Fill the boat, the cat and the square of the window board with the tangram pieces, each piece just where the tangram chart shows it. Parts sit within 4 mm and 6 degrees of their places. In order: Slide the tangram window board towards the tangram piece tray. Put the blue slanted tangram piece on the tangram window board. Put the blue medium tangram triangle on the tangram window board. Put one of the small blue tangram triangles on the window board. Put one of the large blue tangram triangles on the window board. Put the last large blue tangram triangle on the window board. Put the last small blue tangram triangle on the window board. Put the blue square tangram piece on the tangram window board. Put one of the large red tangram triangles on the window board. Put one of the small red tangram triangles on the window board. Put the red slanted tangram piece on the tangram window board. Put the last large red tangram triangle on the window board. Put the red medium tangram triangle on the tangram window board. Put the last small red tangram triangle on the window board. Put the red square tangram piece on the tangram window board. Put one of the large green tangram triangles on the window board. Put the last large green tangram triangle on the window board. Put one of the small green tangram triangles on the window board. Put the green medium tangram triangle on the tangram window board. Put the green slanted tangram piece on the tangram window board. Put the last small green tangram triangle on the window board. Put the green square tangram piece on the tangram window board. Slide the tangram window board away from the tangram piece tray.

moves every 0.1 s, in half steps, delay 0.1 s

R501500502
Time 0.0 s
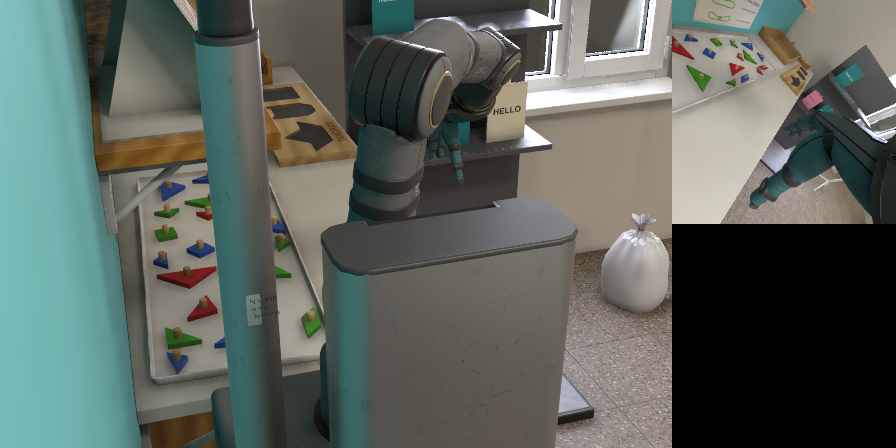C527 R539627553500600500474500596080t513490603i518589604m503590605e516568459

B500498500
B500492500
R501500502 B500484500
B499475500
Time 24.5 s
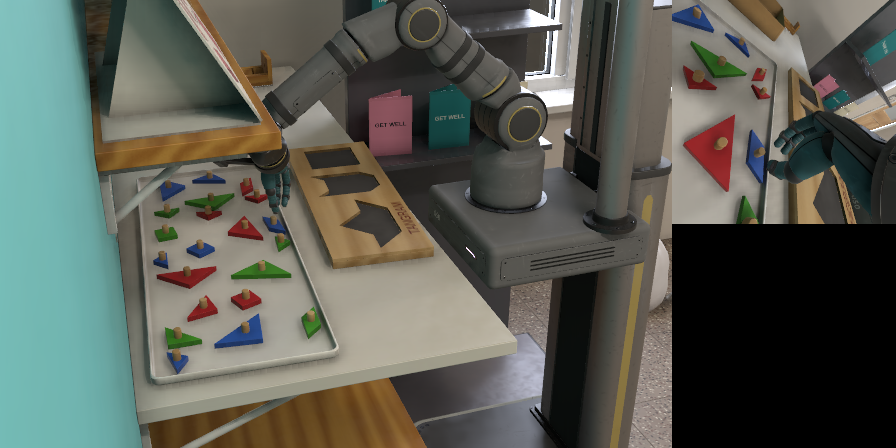C527 R469672618501600500525500597017t513525604i520555605m505555604e531586608

hold
hold
hold
hold
R498514501t500506500i500496500m500495500
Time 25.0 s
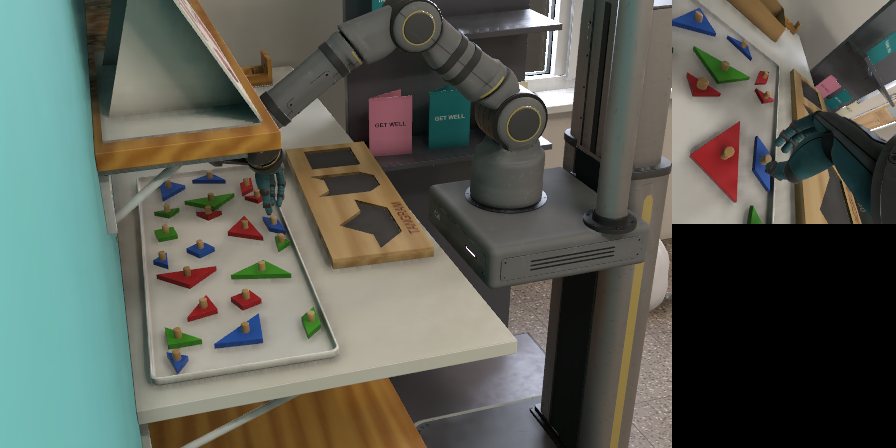C527 R467673619500600500525500597022t513522605i520557605m505557605e530587609

R499526503
R499536503t500506500i500496500m500495500
R499534503t500506500i500496500m500495500
R499524503t500505500i500496500m500495500
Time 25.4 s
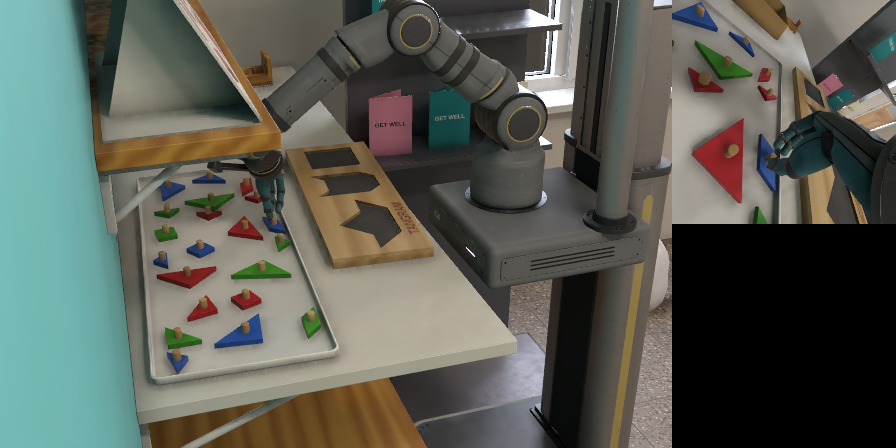C527 R467676619500600500525500597012t513528605i520553605m505552605e529588609

R498516501t500506500i500496500m500495500
Rt500501499i500495500m500501500
Rt500503499i500499500m500499500
hold
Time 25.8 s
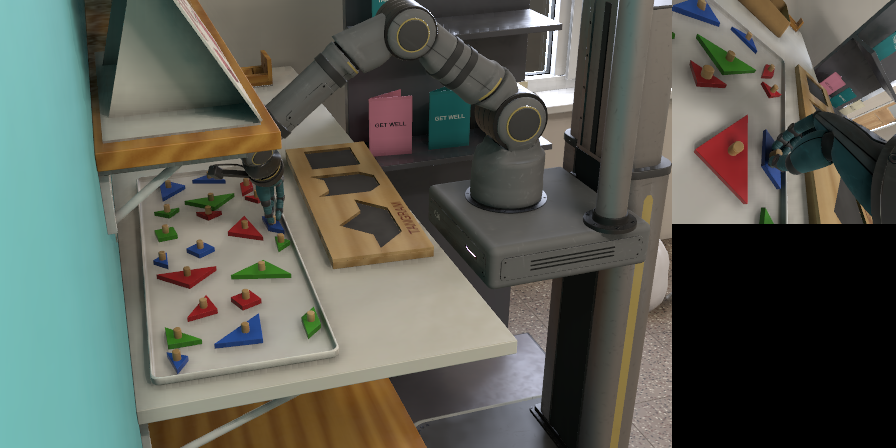C527 R467679619500600500525500597006t513531605i520550606m505550606e527590608

Ri499501499m500498499
Rm500499499
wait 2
R501486502
R503470501
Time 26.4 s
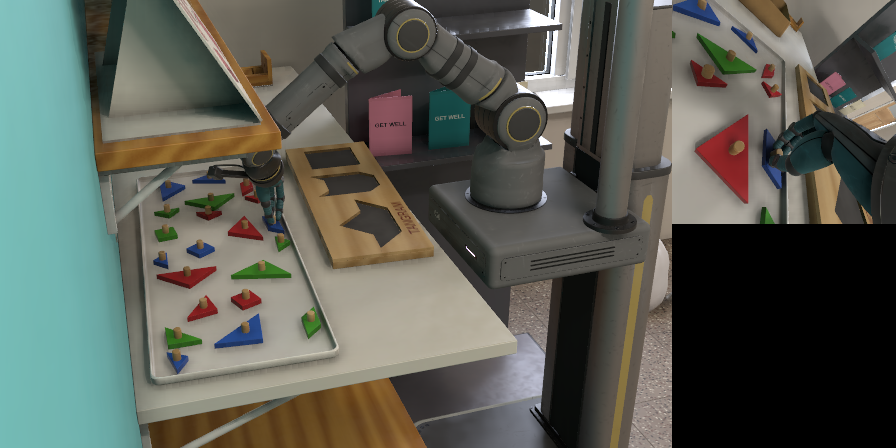C527 R467679619500600500525500597006t513531605i520551605m505550605e527590608

R511452504500502500500
R526444507
R561446515500504500500
R596454524500508500500
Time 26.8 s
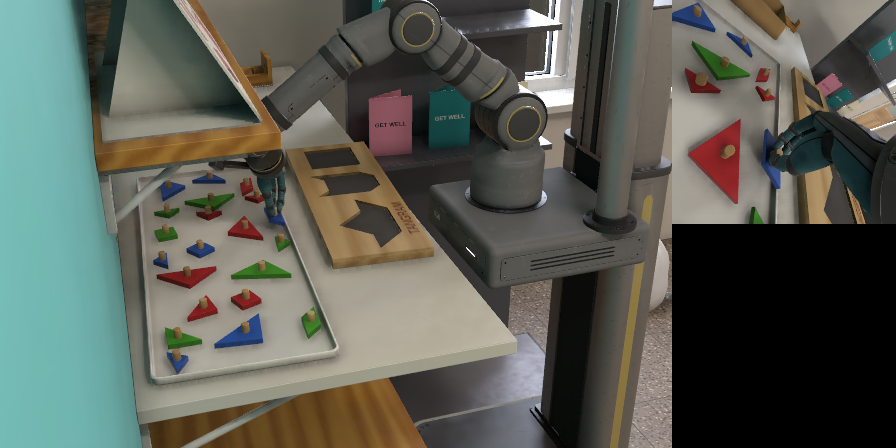C527 R468673619500600500526500597006t513531605i520551605m505550605e530587609

R634468533500510500500
R657482539499512498500
R664498540501512497500
R656508538501512497500
